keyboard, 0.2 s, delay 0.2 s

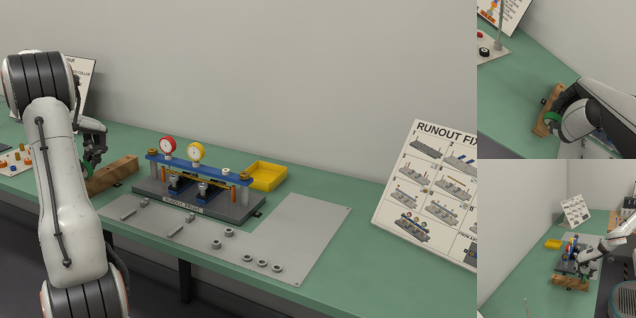R -449 571 1191, 0 100 0, 49 0 87, 14, tips 21 49 176, 33 84 178, 9 84 178, -14 57 92, -30 56 83. Base. Camera 651, 0 42 91, 100 0 0

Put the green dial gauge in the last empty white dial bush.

> r15 x13 index 0 -1 0 ring 0 0 -3 little 0 0 -1
